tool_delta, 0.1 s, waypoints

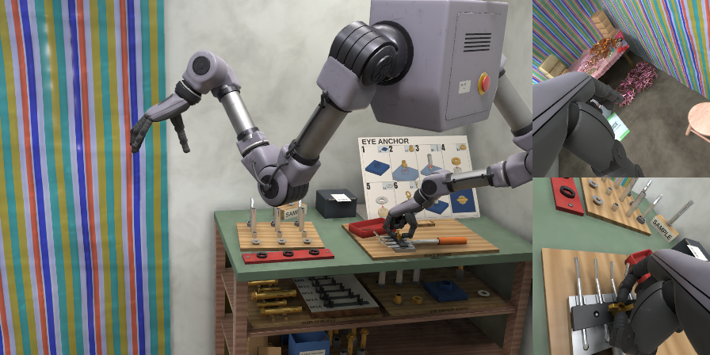R 431 668 1670, -1 100 -1, -86 0 52, 3, tips 15 32 108, 22 56 109, 5 43 65, -12 41 57, -27 39 53. L -243 322 1350, -4 100 4, 100 4 7, 96, tips 15 12 123, 26 -105 124, 5 -106 125, -16 -106 122, -40 -102 103. Base. Camera 704, 1 28 96, 100 -3 0

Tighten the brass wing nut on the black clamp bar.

R501497506499499596497t504526486i499479484m500501498r500500500l500501498 L500499499500500500500 B500500500
